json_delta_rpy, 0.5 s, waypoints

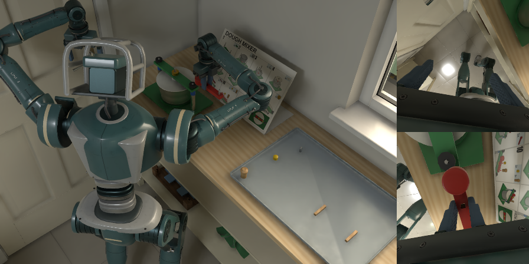R 467 -233 1018, 0 0 -100, 78 -62 0, 22. L 357 218 1177, 0 0 -100, 0 -100 0, 110. Base. Camera -905 -449 2203, 68 13 -73, 17 -98 -1

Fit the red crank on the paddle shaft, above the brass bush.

{"right": {"position": {"x": 80.1, "y": 139.0, "z": 20.1}, "rotation": {"roll": 0.1, "pitch": -0.3, "yaw": 0.0}, "grip": 0.00}, "left": {"position": {"x": 0.0, "y": 0.3, "z": -0.2}}, "base": {"forward": 0.0, "left": -0.1, "turn_left": 0.0}}
